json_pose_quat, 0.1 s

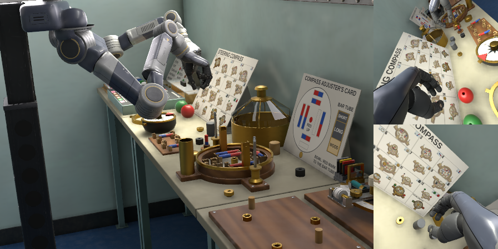R 513 -123 190, 0 0 -100, 100 1 0, 16, tips 14 31 125, 24 62 125, 6 62 126, -10 40 66, -22 39 59. L 572 191 193, 0 -1 -100, -34 94 -1, 16, tips 15 -31 125, 24 -62 125, 6 -62 125, -10 -40 66, -22 -39 59. Base. Camera -79 -2021 588, 26 93 -26, 96 -29 -6
{"right": {"position": [0.513, -0.123, 0.190], "rotation": [0.002, 0.705, 0.709, -0.002], "gripper": 0.016, "thumb": [0.014, 0.031, 0.125], "index": [0.024, 0.062, 0.125], "middle": [0.006, 0.062, 0.126], "ring": [-0.010, 0.040, 0.066], "little": [-0.022, 0.039, 0.059]}, "left": {"position": [0.572, 0.191, 0.193], "rotation": [0.000, 0.175, -0.985, 0.003], "gripper": 0.016, "thumb": [0.015, -0.031, 0.125], "index": [0.024, -0.062, 0.125], "middle": [0.006, -0.062, 0.125], "ring": [-0.010, -0.040, 0.066], "little": [-0.022, -0.039, 0.059]}, "base": [0.000, 0.000, 0.000]}

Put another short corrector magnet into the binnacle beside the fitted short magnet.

{"right": {"position": [0.513, -0.124, 0.190], "rotation": [0.001, 0.705, 0.709, -0.001], "gripper": 0.015, "thumb": [0.015, 0.031, 0.125], "index": [0.024, 0.062, 0.126], "little": [-0.021, 0.039, 0.059]}, "left": {"position": [0.572, 0.190, 0.193], "rotation": [0.000, 0.175, -0.985, 0.002], "middle": [0.006, -0.061, 0.125], "ring": [-0.010, -0.040, 0.065], "little": [-0.021, -0.039, 0.059]}, "base": [0.000, 0.019, 0.000]}
